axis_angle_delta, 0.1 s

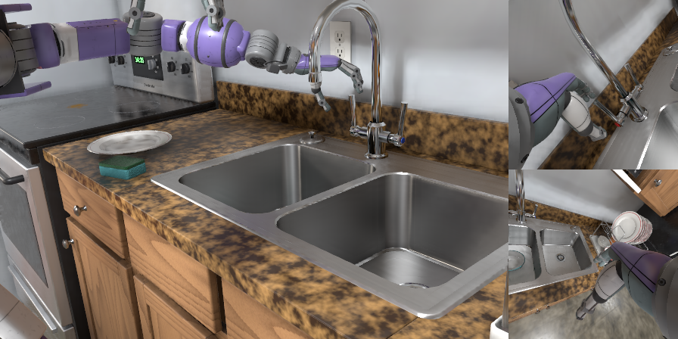R 488 -78 1230, 0 0 -100, 100 0 0, 96, tips 15 -12 123, 21 106 124, 4 106 125, -13 107 122. L 730 442 1013, 46 11 -88, -88 -10 -47, 70, tips 15 -4 124, 21 -89 126, 4 -89 126, -13 -90 122. Camera 687 -782 1261, -14 94 -32, 99 12 -7

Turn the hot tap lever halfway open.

right position: 0.0 0.0 0.0
left position: 0.4 0.4 -2.0; rotation: 0.88 -0.47 0.00 0.4; gripper: 7.0; thumb: 0.0 0.0 0.0; index: 0.0 0.0 0.0; middle: 0.0 0.0 0.0; ring: 0.0 0.0 0.0
